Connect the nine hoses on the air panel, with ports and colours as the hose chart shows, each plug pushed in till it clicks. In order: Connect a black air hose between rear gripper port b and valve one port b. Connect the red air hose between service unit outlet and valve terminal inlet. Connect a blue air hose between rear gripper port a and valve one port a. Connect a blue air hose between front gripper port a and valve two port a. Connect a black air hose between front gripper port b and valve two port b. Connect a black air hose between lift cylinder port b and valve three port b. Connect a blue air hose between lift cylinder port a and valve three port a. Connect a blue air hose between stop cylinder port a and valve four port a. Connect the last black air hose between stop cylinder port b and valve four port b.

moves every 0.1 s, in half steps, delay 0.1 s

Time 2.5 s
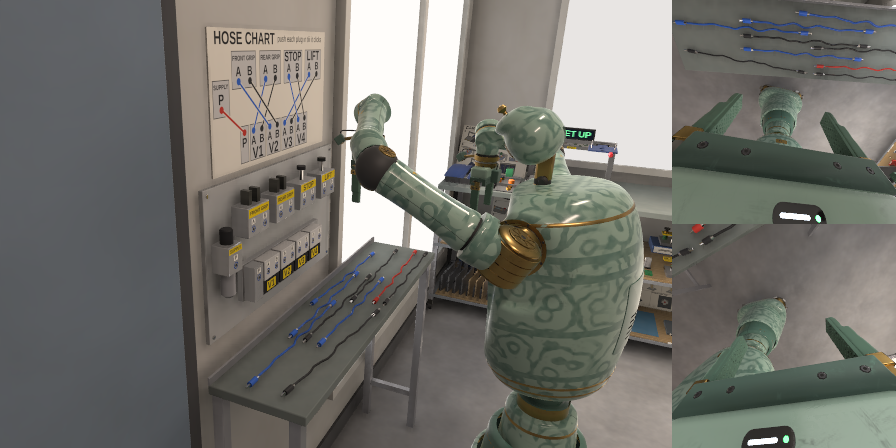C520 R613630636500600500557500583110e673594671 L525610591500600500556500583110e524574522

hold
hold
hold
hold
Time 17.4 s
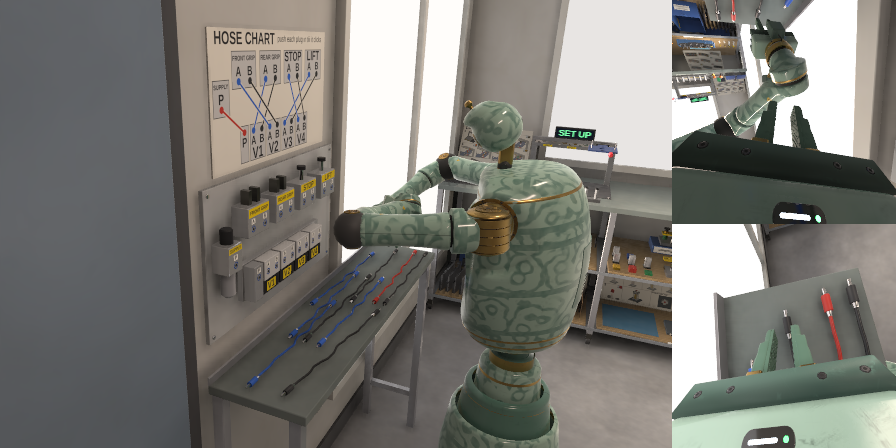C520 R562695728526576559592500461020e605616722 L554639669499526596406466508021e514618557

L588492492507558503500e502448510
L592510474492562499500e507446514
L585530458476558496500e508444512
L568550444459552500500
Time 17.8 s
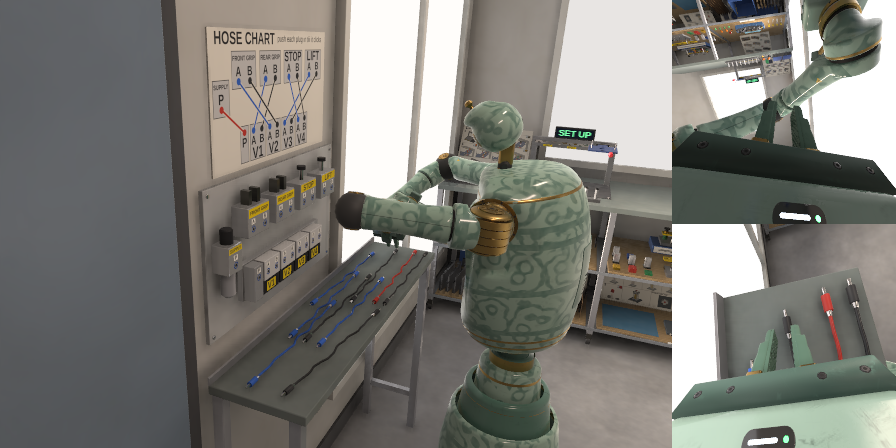C520 R562695728526576559592500461020e605616722 L572636668537520591417464542021e515607559

L546566435447544506500e510446511
L518576427438532513500e514446513
L487582425432520521500e514448508
L461578422434508528500e520450509
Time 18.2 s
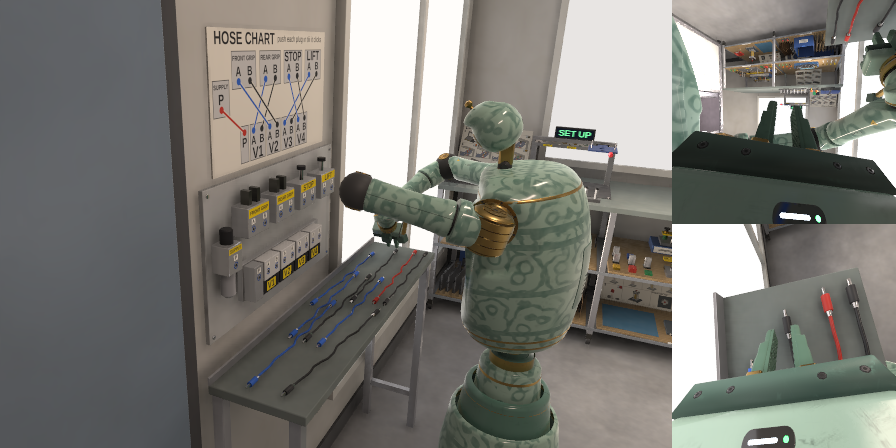C520 R562695728526576559592500461020e605616722 L582650655561549562436484575021e517596562

L439570424435496535500e518454510
L422558429438488539500e519454511
L412544436445482542500e521454511
L410528442451476542500e518462508
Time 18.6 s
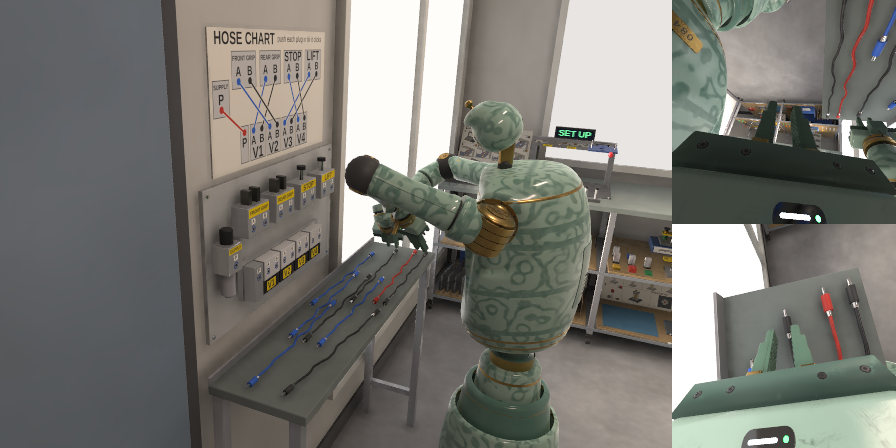C520 R562695728526576559592500461020e605616722 L570665639546584530436507577021e521586563

L411516449458474541500e517468507
L415506455466474538500e518468508
L427498462474476535500e517472507
L439494469480478531500e513480506
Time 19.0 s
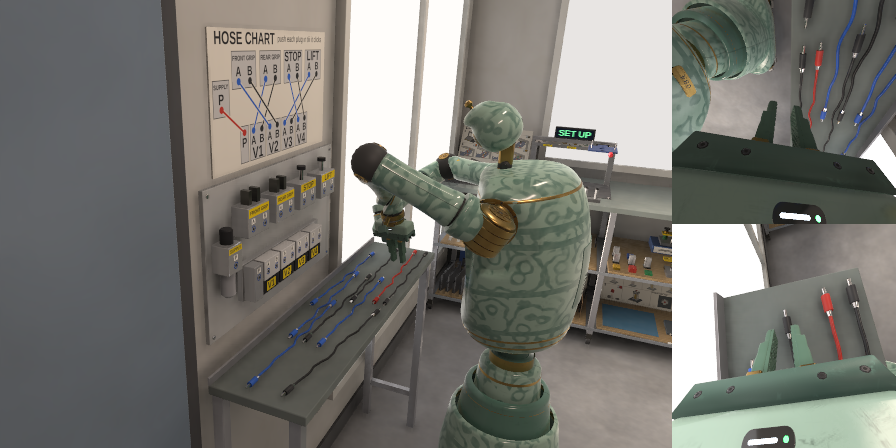C520 R562695728526576559592500461020e605616722 L549670627513599505420507559021e525578564

L451492477484482526500e509484504
L466494483490488518500e507488503
L482494492495494511500e506492502
hold
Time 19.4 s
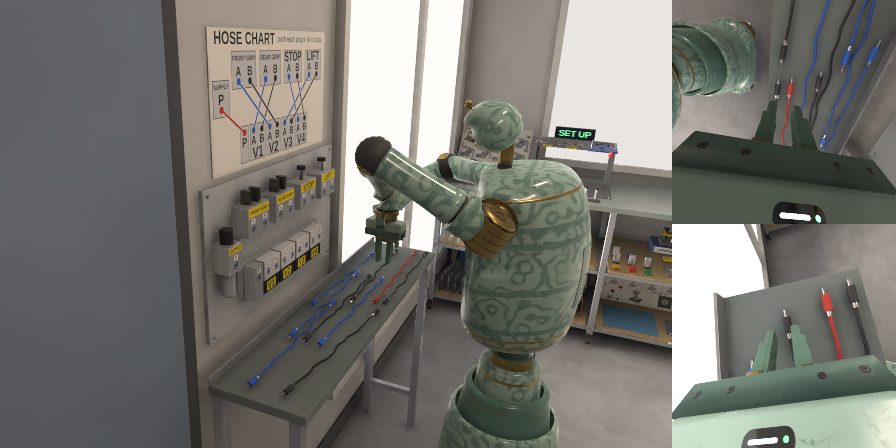C520 R562695728526576559592500461020e605616722 L540668623498600497413500550021e526576564

hold
hold
hold
L501500498
L501500498
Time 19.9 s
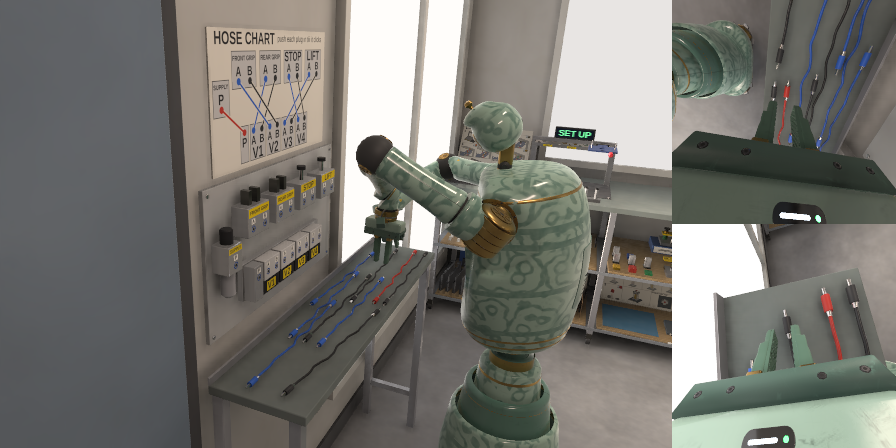C520 R562695728526576559592500461020e605616722 L539668622495600496413498549021e526576565

L503498499
L503498499
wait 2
R501492498 L495508502495498502500
R501486498 L488518508487498505500
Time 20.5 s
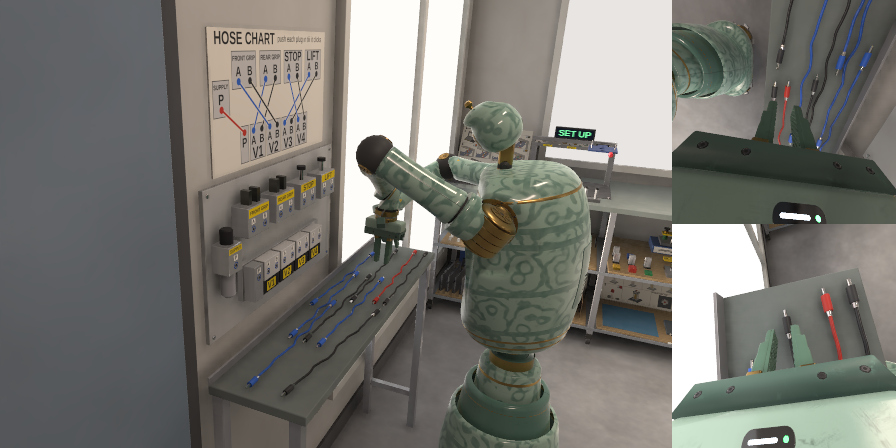C520 R562695728526576559592500461020e605616722 L540668622495600496413498549021e526576565

R502482501 L478530515479498508500
R501482503 L470542520473496512500
R500488500 L463550519470494515500
L463554521466494518500e532554592
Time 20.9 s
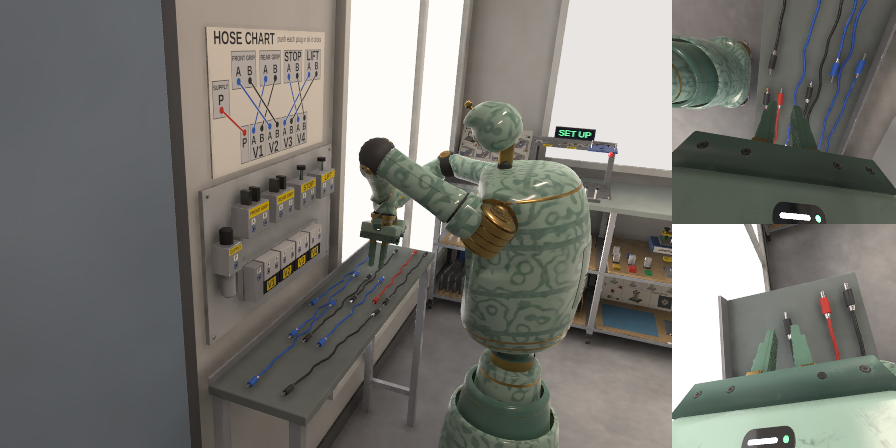C520 R562692728525577559592500461020e606614722 L535675625490598481412500547021e529580577

Re498498499 L463554521464496517500e528576586
R501502498 L465552520466496518500e528592577
R501510498 L469552517469494517500e531592564
R500512500499500502500 L474546515471496516500e535592554
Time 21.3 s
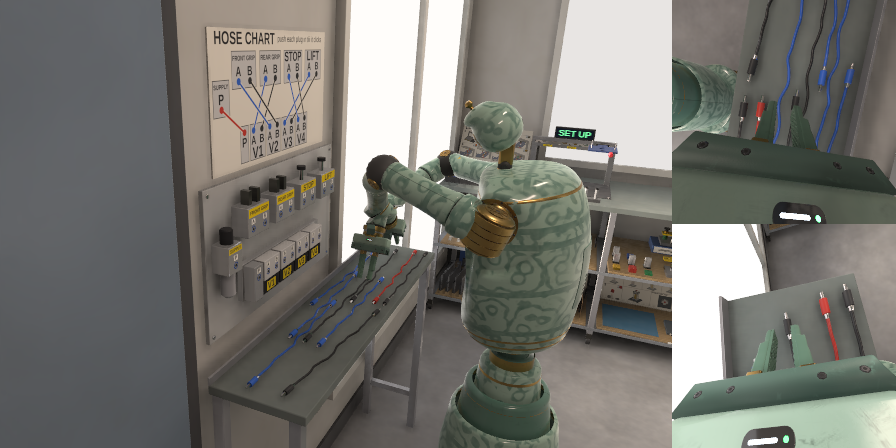C520 R562692728526577559592500461020e605614722 L527687629480588456410502543021e535595595

R503514499 L482536512479498513500e531576539
R503512499 L489524506488498508500e523548523
R501506498 Le510524511
L498502499498500504500
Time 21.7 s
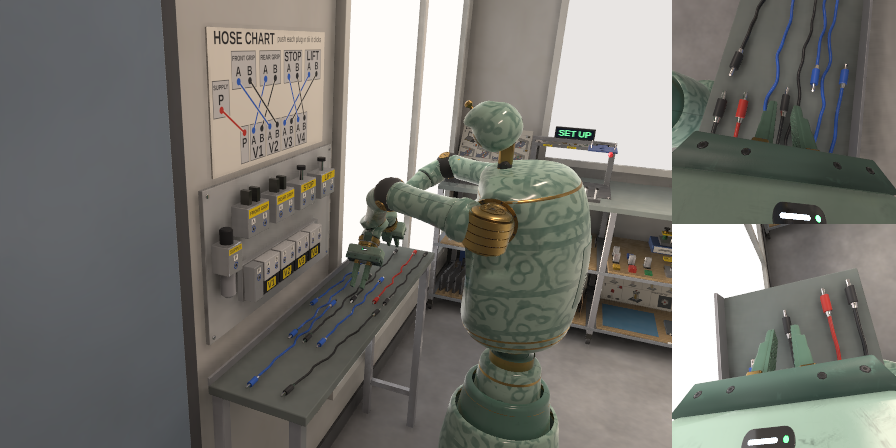C520 R563695728525577559592500461020e605615722 L523695632475577442408501540021e542611604

hold
hold
hold
R508508508 L498508490e487508490
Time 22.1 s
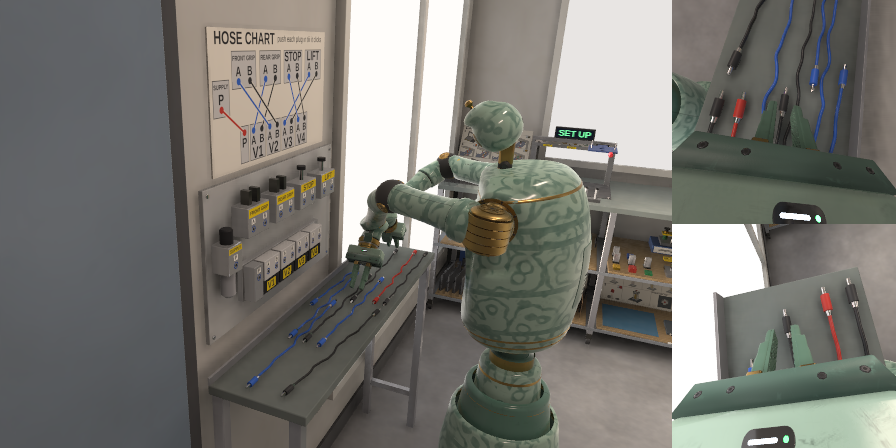C520 R562695727525577559592500461020e605616722 L522695632474576441408500540021e543612605

R514516517 L495514482e476514479
R514518519501500498500 L493516480501498498500e476514479
R511514516 L494512484e483512484
R508516508 L498514490e491516492
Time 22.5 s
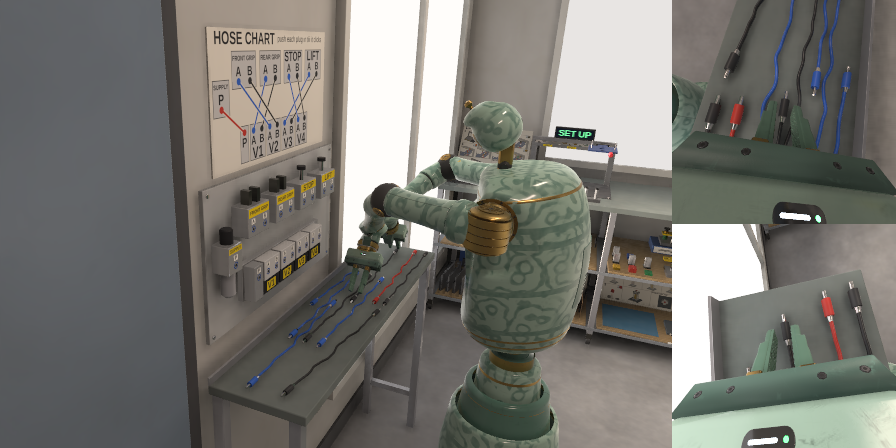C520 R564698730525577559592500461020e607617723 L521697629475577441408500540021e539614602

R504518502 L500518496e497520497
R500518500 L503520499e501522498
R498516499 L503518499e501520498
R501510498 Le498512499
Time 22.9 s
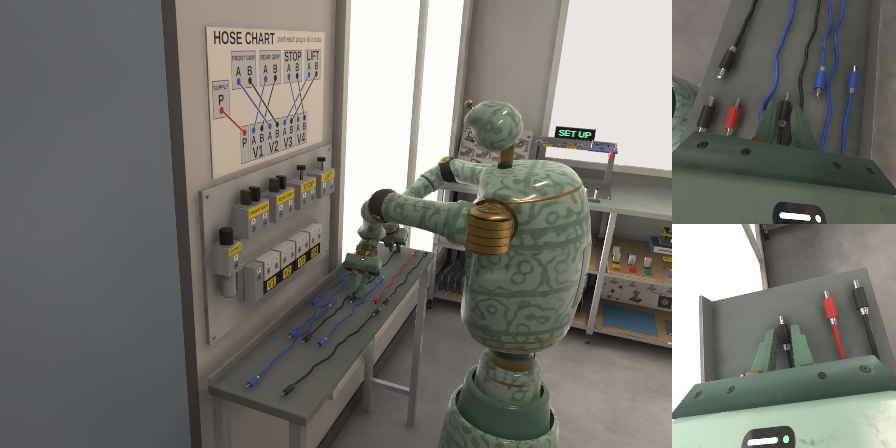C520 R565702732526576559592499461020e607620723 L521701628475577441408501539021e538618600

hold
hold
hold
R500500500500500500480 L500500500500500500479
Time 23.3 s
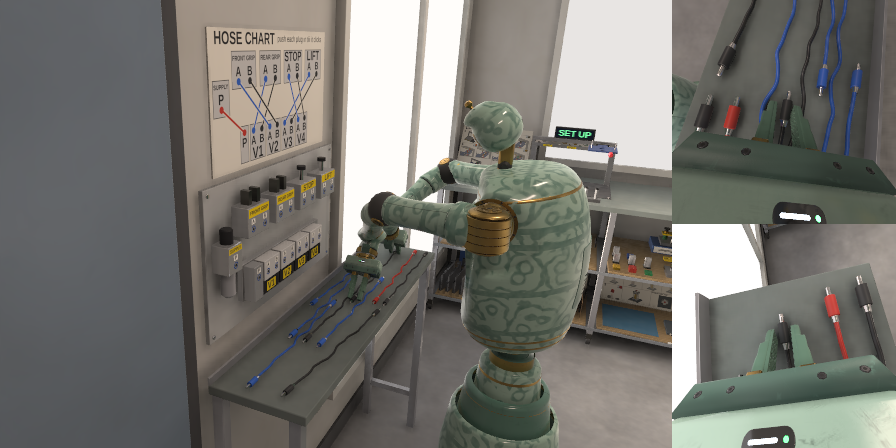C520 R565703731526576559592500461020e607620723 L521702628475577441408500539021e538620600

hold
hold
hold
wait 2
R498488495499496502500 L498490495502504501500
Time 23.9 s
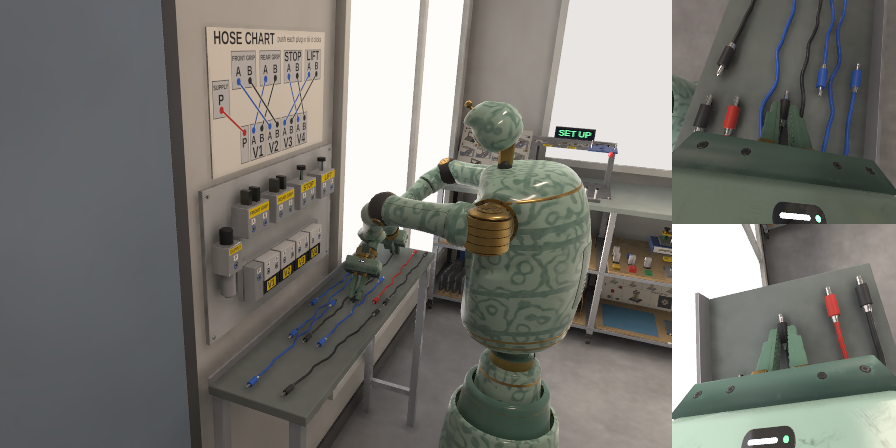C520 R565703731526576559592500461012e607620722 L521702628475577441408500539012e538620600

R492470488498492504500 L495476491502508501500e477482477
R484446476498488506500 L487456484504512500500e462472462
R477430462499484508500 L481442479506518501500e458454451
R467424449499480508500 L478438475508522501500
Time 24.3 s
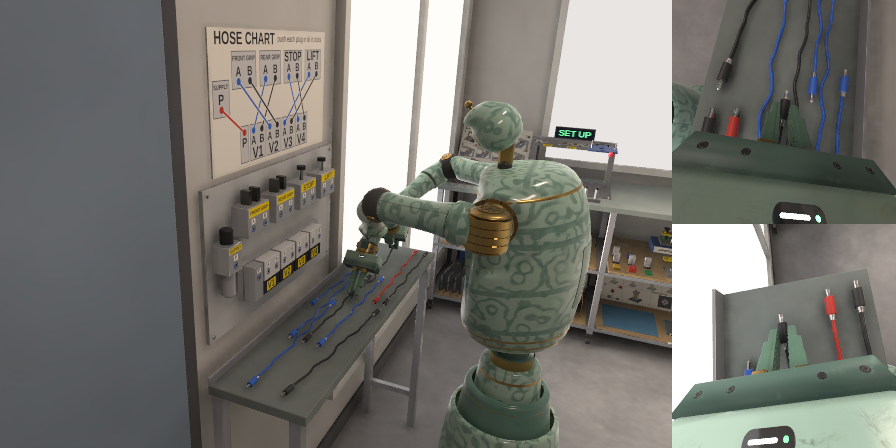C520 R562695728518578560595502468012e608616723 L519696625470578445411499546012e533616596

R463424439496478509500 L477442473509526499500
R458430430496476509500 L473448471509526499500
R454436424495476511500e472454479 L471456470509526499500
R452442419495474511500e467460475 L470462470509526499500
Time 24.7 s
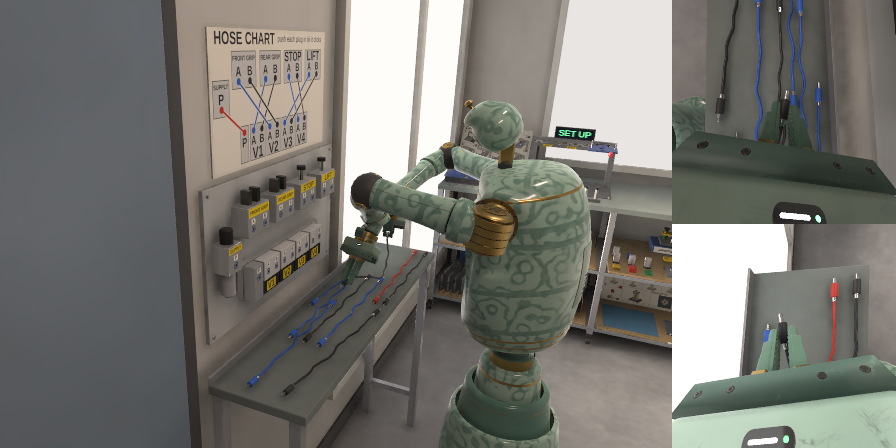C520 R554679714502580560598509484012e606607722 L513684620460582458422494562012e525603584

R453448412495474511500 L469466467510528502500
R454452410495474511500 L469470465510528502500
R454456410493474510500 L469474465511526500500
R452458410493474510500 L469476467511526500500
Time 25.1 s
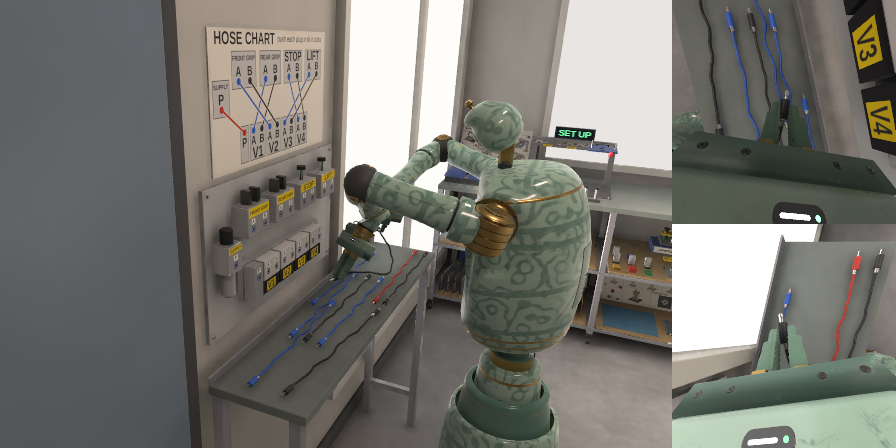C520 R543668695484582556598517503012e598599716 L506677613453584474437489577012e520594569

R451460407493474510500 L469476465509528499500
R451460407494474513500 L472478464509528499500
R452460405494472513500 L472478464510526502500
R453460406494472513500e465496461 L472478464512526503500
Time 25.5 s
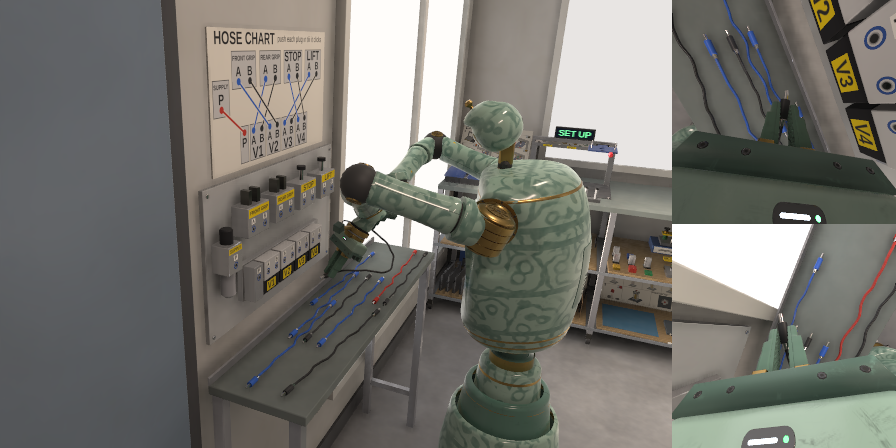C520 R532659675467582547594526521012e590595708 L500672605449585491454482587012e517590551

R455458407493474512500 L474478465513526501500
R453458406493474510500 L474480465510526502500
R452458403494474513500 L474480465510528502500
R454460404494474513500 L476480464512526503500
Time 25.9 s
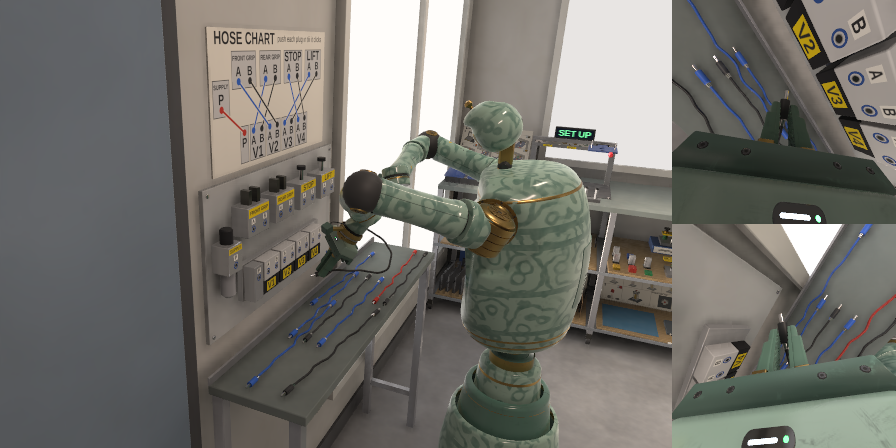C520 R521650654452580536586534538012e582593699 L494668598447585508473474593012e518589531

R454458404494472513500 L478480465512526503500
R454458404494472513500e474500454 L478480465511526505500
R456458405494474513500e474506454 L478482465511526505500e534538406
R454460404494474515500 L481482463511526505500e538550412
